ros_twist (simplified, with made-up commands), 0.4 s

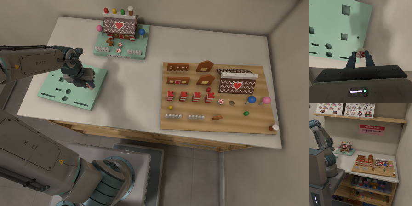R 437 205 108, 1 -1 -100, 16 -99 1, 26. Base. Camera 144 -149 797, 34 5 -94, 13 -99 0

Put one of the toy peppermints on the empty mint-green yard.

twist: {linear: {x: -0.012, y: 0.231, z: -0.034}, angular: {x: 0.01, y: -0.01, z: -0.05}}
gripper: {position: 0.000}
cmd_vel: {linear: {x: 0.000, y: 0.000}, angular: {z: 0.000}}
